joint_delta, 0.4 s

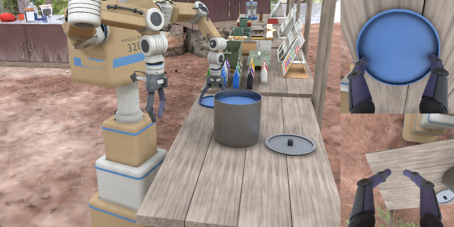R joints 122 45 -122 119 -73 16 65, 344 -315 251, 0 0 -100, -8 100 0, 27, tips 0 -22 146, 0 21 146. L joints 74 84 -122 101 -43 -10 -56, 197 523 13, -1 0 -100, 94 34 -1, 126, tips 0 80 143, 0 -77 144. Torso joints 585. Base. Camera 979 -1339 722, -46 81 -36, 87 48 -3

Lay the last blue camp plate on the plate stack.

R501500500501500500500501t500500500i500499500 L509500505496477516501500t500510493i500486491 B500500500
